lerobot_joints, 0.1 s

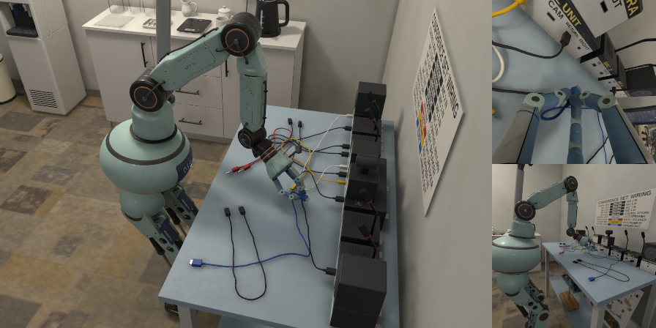R joints 0 42 132 27 -58 60, 509 -94 70, 76 -38 -53, -15 -89 42, 7, tips 0 -14 146, 1 1 139, -15 13 147. Torso joints 286. Base. Camera 596 -1158 1027, -20 76 -62, 97 25 0
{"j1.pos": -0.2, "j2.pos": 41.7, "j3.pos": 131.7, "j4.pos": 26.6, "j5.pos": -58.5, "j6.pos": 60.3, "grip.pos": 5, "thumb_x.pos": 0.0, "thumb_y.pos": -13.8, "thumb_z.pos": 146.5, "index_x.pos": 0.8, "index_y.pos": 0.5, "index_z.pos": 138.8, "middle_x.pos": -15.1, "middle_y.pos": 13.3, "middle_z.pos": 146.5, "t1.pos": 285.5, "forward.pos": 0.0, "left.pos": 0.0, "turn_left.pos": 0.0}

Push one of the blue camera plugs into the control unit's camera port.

{"j1.pos": 2.3, "j2.pos": 43.1, "j3.pos": 128.6, "j4.pos": 9.9, "j5.pos": -57.3, "j6.pos": 60.7, "grip.pos": 0, "thumb_x.pos": 0.0, "thumb_y.pos": 0.9, "thumb_z.pos": 139.2, "index_x.pos": -2.7, "index_y.pos": -1.3, "index_z.pos": 136.3, "middle_x.pos": 1.4, "middle_y.pos": -4.3, "middle_z.pos": 134.7, "t1.pos": 285.5, "forward.pos": 0.0, "left.pos": 0.0, "turn_left.pos": 0.0}
